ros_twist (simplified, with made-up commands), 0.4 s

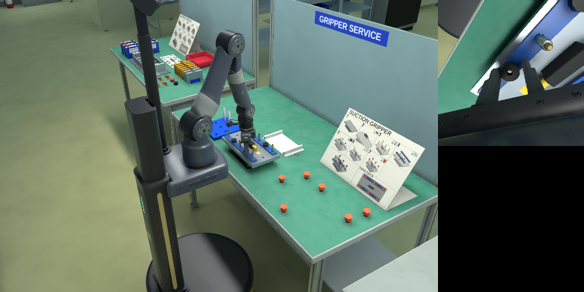R 334 48 89, 0 0 -100, 53 85 0, 37. Base. Camera -480 -1325 1140, 37 76 -54, 88 -47 -5

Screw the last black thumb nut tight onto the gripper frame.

twist: {linear: {x: -0.001, y: 0.000, z: 0.000}, angular: {x: 0.00, y: 0.00, z: 2.12}}
gripper: {position: 0.037}
cmd_vel: {linear: {x: 0.000, y: 0.000}, angular: {z: 0.000}}
